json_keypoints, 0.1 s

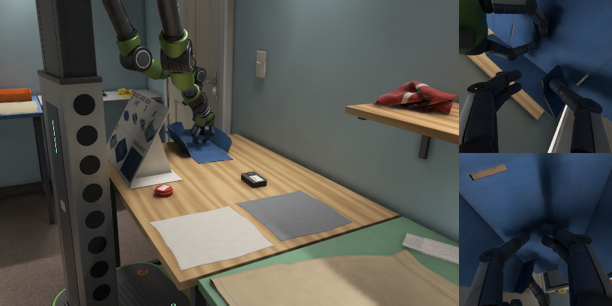R 498 185 23, 4 37 -93, -92 37 11, 17, tips 0 -17 146, 12 17 147, -12 17 146. L 558 241 84, 6 -54 -84, -9 83 -54, 45, tips 0 31 146, 12 -30 147, -12 -30 147. Base. Camera -481 -1243 537, 60 74 -32, 78 -62 3
{"right": {"points": [492.8, 141.0, 134.0, 514.9, 178.2, 20.6, 480.6, 192.1, 24.5], "thumb": [0.0, -17.5, 145.7], "index": [11.5, 17.0, 146.8], "middle": [-11.5, 16.7, 146.4]}, "left": {"points": [550.6, 306.1, 184.6, 555.0, 268.3, 66.3, 561.1, 214.4, 101.4], "thumb": [0.0, 31.5, 145.6], "index": [11.5, -30.4, 146.6], "middle": [-11.5, -29.9, 146.6]}, "base": [0.0, 0.0, 0.000]}

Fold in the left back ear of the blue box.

{"right": {"points": [489.9, 137.4, 121.9, 515.2, 171.6, 7.1, 470.5, 189.8, 13.0], "thumb": [0.0, -27.0, 149.2], "index": [11.5, 21.4, 148.1], "middle": [-11.5, 16.8, 146.3]}, "left": {"points": [547.4, 323.9, 186.1, 548.9, 289.4, 66.8, 550.8, 234.5, 99.9], "thumb": [0.0, 31.0, 145.4], "index": [11.5, -30.7, 146.7], "middle": [-11.5, -30.1, 146.7]}, "base": [0.0, 0.1, 0.000]}
